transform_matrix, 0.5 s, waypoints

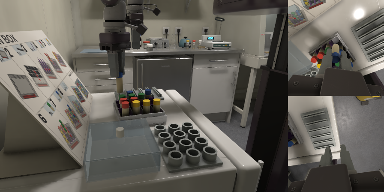R 450 -211 202, 0 0 -100, 1 -100 0, 22. L 543 -6 138, -1 0 -100, -66 -75 0, 21. Base. Camera 577 602 276, -18 -92 -34, -98 20 0
right matrix: 1.000 0.005 0.003 0.450 0.005 -1.000 -0.002 -0.211 0.003 0.002 -1.000 0.202; gripper: 0.022
left matrix: 0.747 -0.665 -0.007 0.543 -0.665 -0.747 0.001 -0.006 -0.006 0.004 -1.000 0.138; gripper: 0.021
base: 0.000 0.000 0.000

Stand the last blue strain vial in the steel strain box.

left matrix: 0.749 -0.662 0.002 0.543 -0.662 -0.749 0.005 -0.005 -0.002 -0.005 -1.000 0.080; gripper: 0.017
